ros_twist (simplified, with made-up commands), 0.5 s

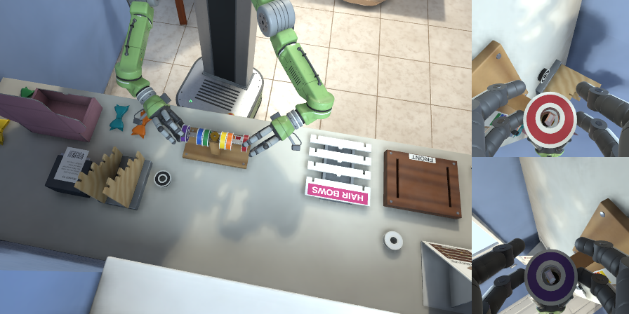R 596 146 113, 40 85 -34, -48 -12 -87, 52, tips 19 -34 147, 18 34 147, -18 34 146, -18 -34 147. L 545 374 114, 72 -60 -34, 49 10 87, 52, tips 18 34 147, 18 -34 147, -18 -34 146, -18 35 147. Base. Camera 917 472 1013, -34 -13 -93, -39 92 1

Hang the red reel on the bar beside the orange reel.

right_twist: {linear: {x: -0.012, y: 0.052, z: -0.002}, angular: {x: 0.00, y: 0.00, z: 0.00}}
right_gripper: {position: 0.052}
right_thumb: {thumb_x: 0.000, thumb_y: 0.000, thumb_z: 0.000}
right_index: {index_x: 0.000, index_y: 0.000, index_z: 0.000}
right_middle: {middle_x: 0.000, middle_y: 0.000, middle_z: 0.000}
right_ring: {ring_x: 0.000, ring_y: 0.000, ring_z: 0.000}
left_twist: {linear: {x: 0.011, y: -0.051, z: -0.003}, angular: {x: 0.00, y: 0.00, z: 0.00}}
left_gripper: {position: 0.052}
left_thumb: {thumb_x: 0.000, thumb_y: 0.000, thumb_z: 0.000}
left_index: {index_x: 0.000, index_y: 0.000, index_z: 0.000}
left_middle: {middle_x: 0.000, middle_y: 0.000, middle_z: 0.000}
left_ring: {ring_x: 0.000, ring_y: 0.000, ring_z: 0.000}
cmd_vel: {linear: {x: 0.000, y: 0.000}, angular: {z: 0.000}}
